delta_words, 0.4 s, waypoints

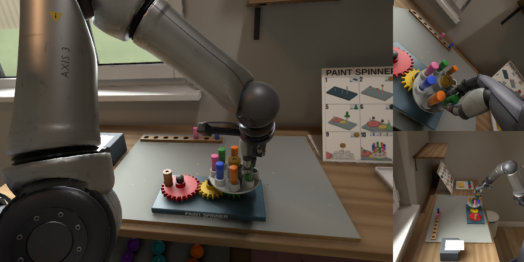R 97 298 439, -3 100 1, 33 0 94, 16, tips 12 24 105, 20 53 106, 5 53 105, -8 36 50. Base. Camera 435, -3 43 90, 100 6 0

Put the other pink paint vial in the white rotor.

R right 0 open 8t501497500i500505500m500505500r500499504
